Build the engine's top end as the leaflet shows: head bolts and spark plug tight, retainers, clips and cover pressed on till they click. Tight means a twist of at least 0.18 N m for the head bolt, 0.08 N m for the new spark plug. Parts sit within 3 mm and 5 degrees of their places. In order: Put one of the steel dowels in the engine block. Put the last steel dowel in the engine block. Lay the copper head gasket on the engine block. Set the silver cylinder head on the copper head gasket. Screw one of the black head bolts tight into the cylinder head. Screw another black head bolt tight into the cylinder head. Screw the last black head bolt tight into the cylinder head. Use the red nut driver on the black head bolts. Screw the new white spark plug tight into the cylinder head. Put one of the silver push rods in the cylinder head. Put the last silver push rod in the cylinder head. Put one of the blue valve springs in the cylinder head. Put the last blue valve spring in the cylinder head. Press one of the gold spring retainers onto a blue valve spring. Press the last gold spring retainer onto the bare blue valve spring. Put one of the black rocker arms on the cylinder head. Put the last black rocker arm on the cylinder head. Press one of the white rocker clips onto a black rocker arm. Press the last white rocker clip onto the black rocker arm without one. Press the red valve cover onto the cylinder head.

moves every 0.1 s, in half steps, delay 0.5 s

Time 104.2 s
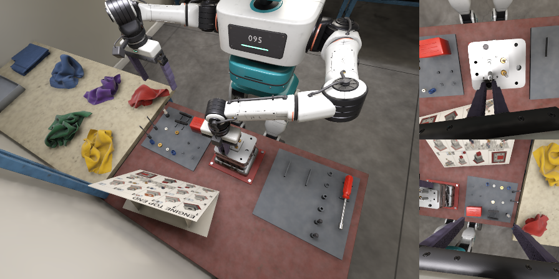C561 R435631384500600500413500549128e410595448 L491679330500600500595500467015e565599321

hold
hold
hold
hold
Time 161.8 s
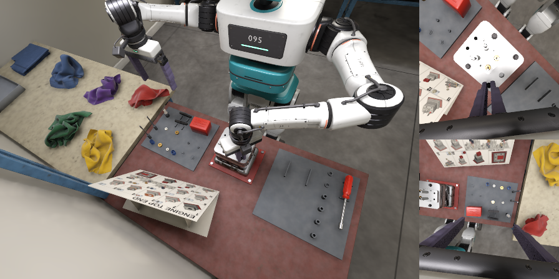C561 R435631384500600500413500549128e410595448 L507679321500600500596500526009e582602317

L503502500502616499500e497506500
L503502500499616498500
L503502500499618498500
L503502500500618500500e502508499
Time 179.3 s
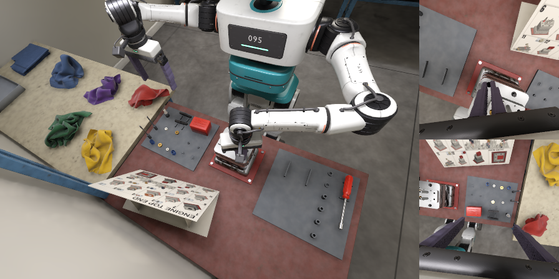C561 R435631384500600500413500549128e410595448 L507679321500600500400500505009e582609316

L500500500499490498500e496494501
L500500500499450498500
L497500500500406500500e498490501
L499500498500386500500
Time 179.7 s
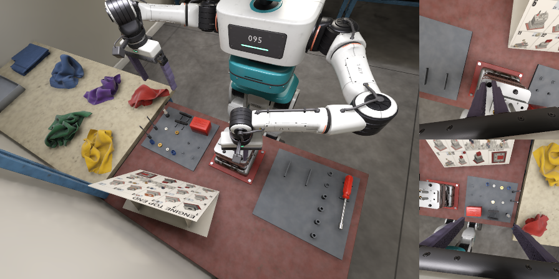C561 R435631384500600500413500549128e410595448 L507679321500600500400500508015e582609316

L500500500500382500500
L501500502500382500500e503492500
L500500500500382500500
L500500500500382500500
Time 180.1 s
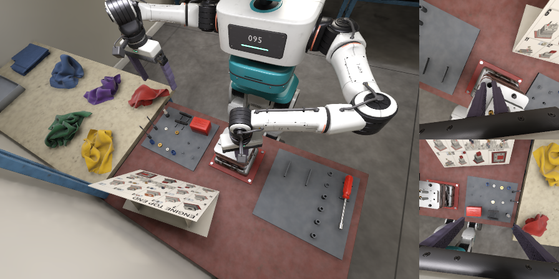C561 R435631384500600500413500549128e410595448 L507679321500600500402500481015e582608316

L500500500500382500500
L500500500500382500500e498490501
L500500500500384500500
L500500500500384500500
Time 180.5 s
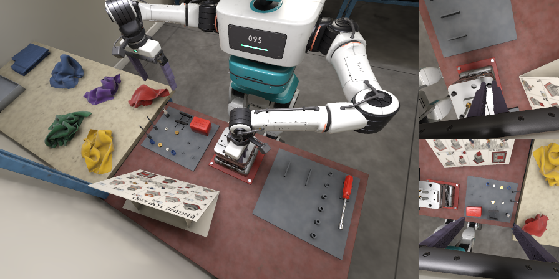C561 R435631384500600500413500549128e410595448 L507679321500600500463500407015e582606316

L500500500500382500500e498492501
L500500500500382500500
L500500500500382500500
L500500500500382500500e498490501
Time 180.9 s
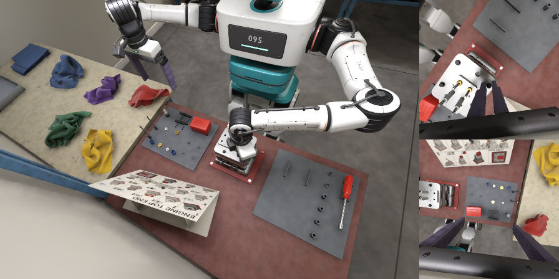C561 R435631384500600500413500549128e410595448 L507679321500600500550500413015e582605316

L500500500500382500500
L498498501500382500500
L500500500500388500500e501490502
L500500500500416500500
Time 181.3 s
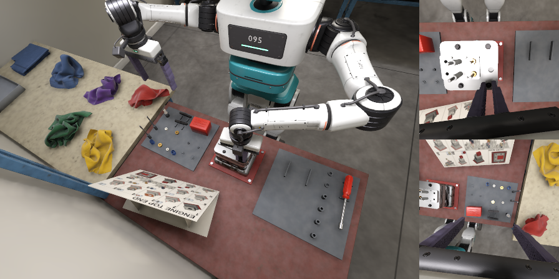C561 R435631384500600500413500549128e410595448 L507679321500600500599500485015e582604316

L500500500500448500485
L500500500500476500500
hold
hold
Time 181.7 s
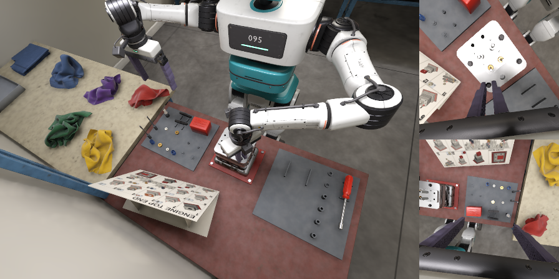C561 R435631384500600500413500549128e410595448 L507679321501600500574500567015e581602317

hold
hold
hold
hold
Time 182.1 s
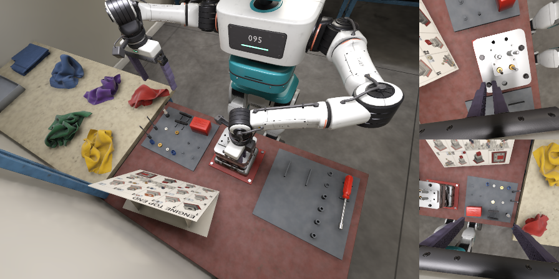C561 R435631384500600500413500549128e410595448 L507679321501600500556500583011e581601317

L501500502500550500500
L501500502500600500500e504504499
L501500502500616500500
L501500502500616500500
L501500502500618500500e502508499
L501500502502618499500
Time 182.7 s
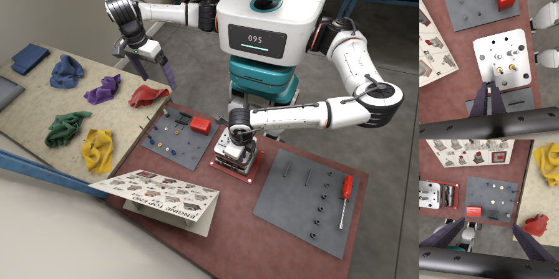C561 R435631384500600500413500549128e410595448 L507679321500600500568500573009e581602317

L501500502502618499500
L504500502502618499500e502506499
L504500502500618500500
L504500502500618500500
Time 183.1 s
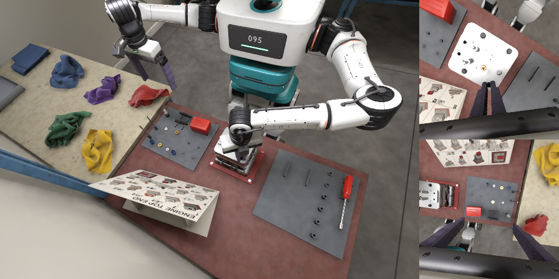C561 R435631384500600500413500549128e410595448 L507679321500600499600500505009e582603317

L503500500500618497500e500504500
L503500500500618497500
L503500500499618498500
L504500499500618500500e504502499
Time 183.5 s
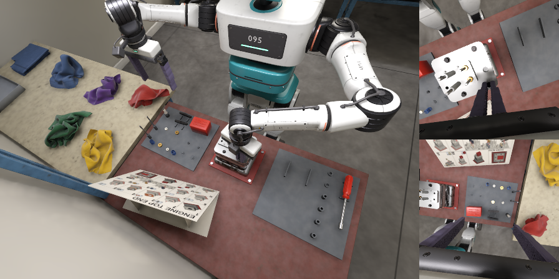C561 R435631384500600500413500549128e410595448 L507679321499600500557500418009e582605316

L504500499500618500500
L504500499499618498500
L504500499499618498500e500502500
L503500498500612500500
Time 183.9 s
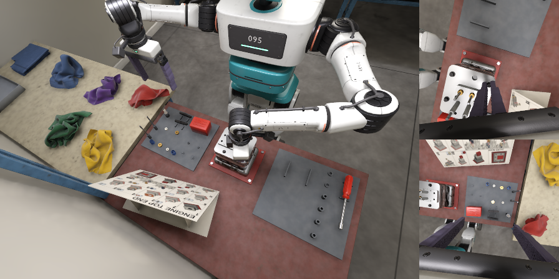C561 R435631384500600500413500549128e410595448 L507679321500600500482500402009e582606316

L503500498500584500500
L503500498500552500515
L502500499499524498506
hold
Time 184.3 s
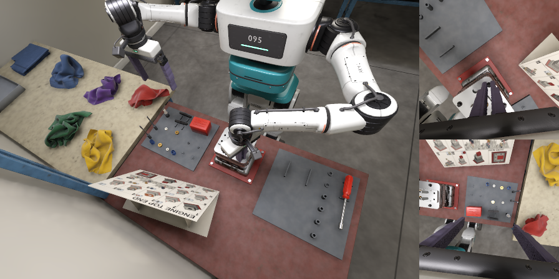C561 R435631384500600500413500549128e410595448 L507679321500600500407500463009e582608316

L502500499500500500500
hold
hold
L502500499
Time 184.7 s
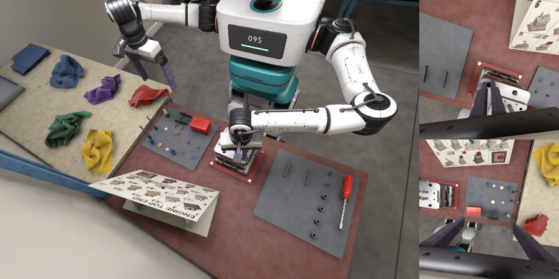C561 R435631384500600500413500549128e410595448 L507679321500600500400500507009e582609316

hold
L500500500500492500500
L500500500500450500500e503492500
L500500500500406500500
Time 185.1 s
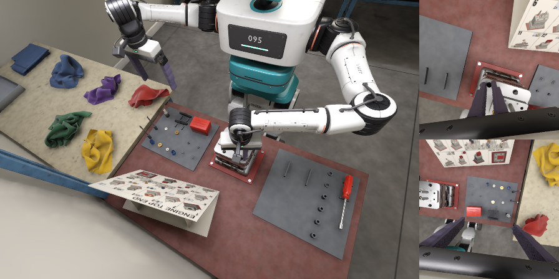C561 R435631384500600500413500549128e410595448 L507679321500600500400500507015e582609316

L499500498500386500500
L500500500500384500500e496494501
L500500500500382500500
L498500501500382500500
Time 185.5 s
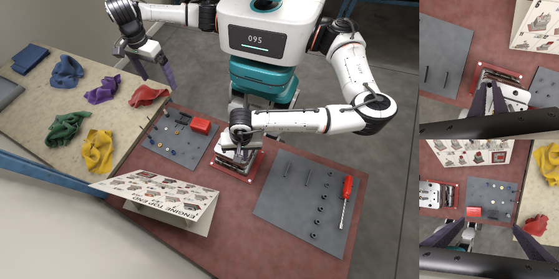C561 R435631384500600500413500549128e410595448 L507679321500600500400500491015e582608316

L500500500500382500500e498490501
L500500500500382500500
L500500500500382500500
L500500500502382499500e496494501
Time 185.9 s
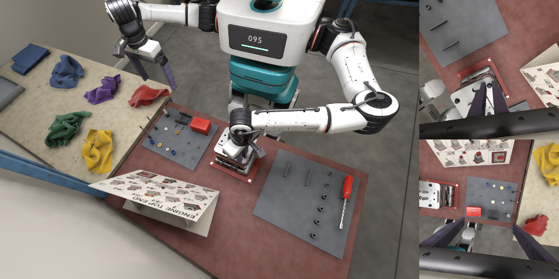C561 R435631384500600500413500549128e410595448 L507679321500600500434500425015e582607316

L500500500502382499500
L500500500500384500500
L500500500500384500500e498492501
L500500500500382500500
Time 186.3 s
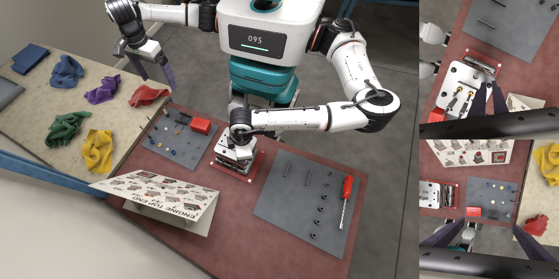C561 R435631384500600500413500549128e410595448 L507679321500600500529500404015e582606316

L500500500500382500500
L500500500500382500500e501488502
L500500500500382500500
L498498501500388500500
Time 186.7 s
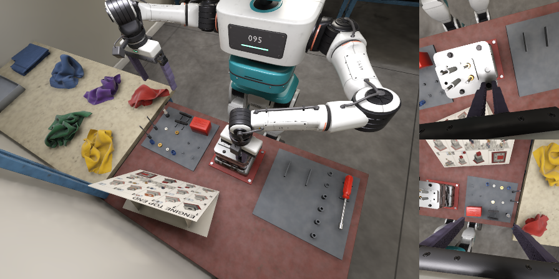C561 R435631384500600500413500549128e410595448 L507679321500600500593500463015e582604316

L500500500500416500500
L500500500500448500485
L500500500500476500500
hold
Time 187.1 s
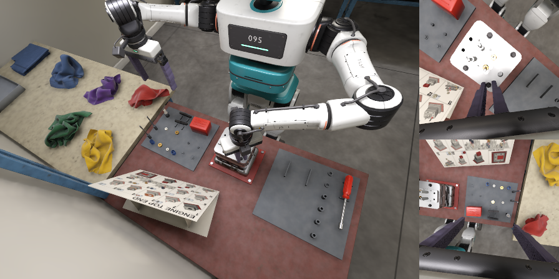C561 R435631384500600500413500549128e410595448 L507679321500600500587500550015e581602317

hold
L501500502500500500500
hold
hold
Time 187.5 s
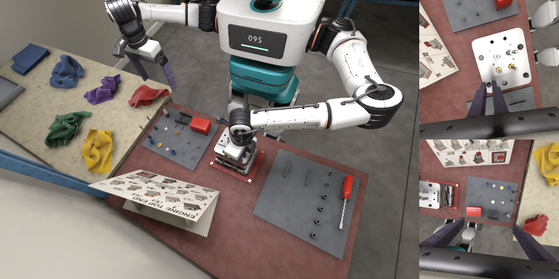C561 R435631384500600500413500549128e410595448 L507679321500600500556499583015e581602317

hold
L501500502500550500500e498494501
L501500502500600500500
L501500502500616500500
L501500502500618500500
L501500502500618500500e502508499
L501500502502618499500
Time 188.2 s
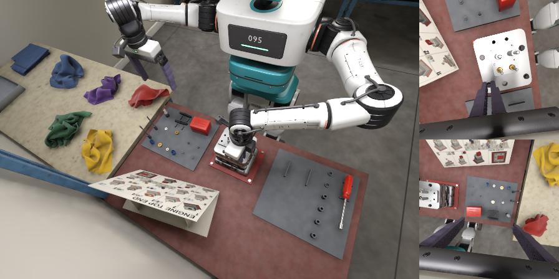C561 R435631384500600500413500549128e410595448 L507679321500600500560500580009e581602317

L501500502502618499500e497504500
L504500502500618500500
L504500502500618500500
L504500502499618498500e497506500
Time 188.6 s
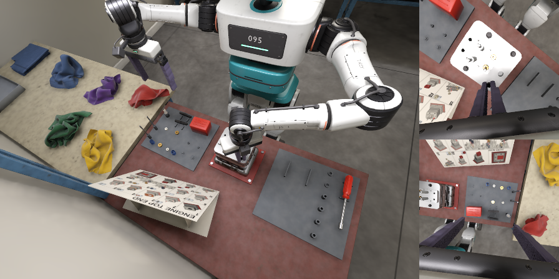C561 R435631384500600500413500549128e410595448 L507679321500600500600500505009e582604316

L504500502500618497500
L503500500500618497500
L503500500499618498500e500500500
L504500499500618500500
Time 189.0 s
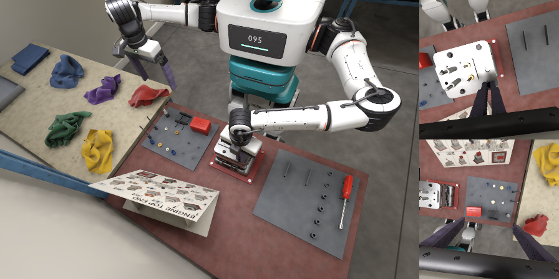C561 R435631384500600500413500549128e410595448 L507680321499600500575501433009e582605316

L504500499500618500500
L504500499499618498500
L504500499499618498500e500500500
L503500498499618498500
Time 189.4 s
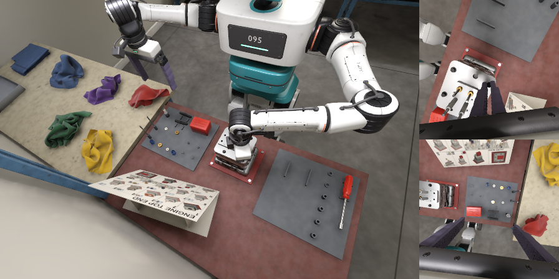C561 R435631384500600500413500549128e410595448 L507680321500600500495500400009e582607316

L503500498500618500500
L503500498500612500500e500500500
L502500499500584500500
L502500499499552498500
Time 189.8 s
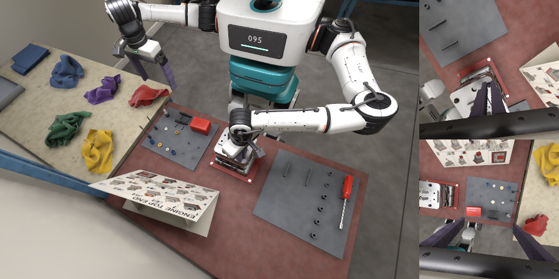C561 R435631384500600500413500549128e410595448 L507680321500600500413500451009e582608316

L502500499499524498500
L502500499500508500500
hold
hold
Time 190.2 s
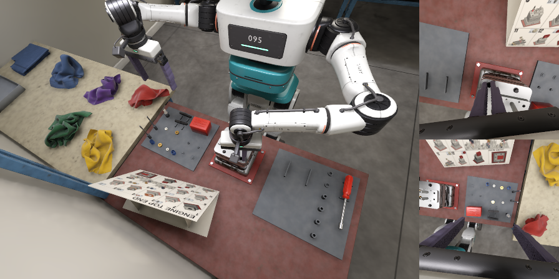C561 R435631384500600500413500549128e410595448 L507680321500600500405500532009e582608316

L502500499500500500515
L502500499500500500505
hold
hold
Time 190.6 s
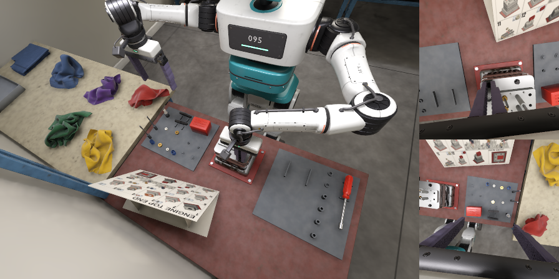C561 R435631384500600500413500549128e410595448 L507680321500600500412500547009e582609316

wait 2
L500498500
L500484500
L500466500
L500444500
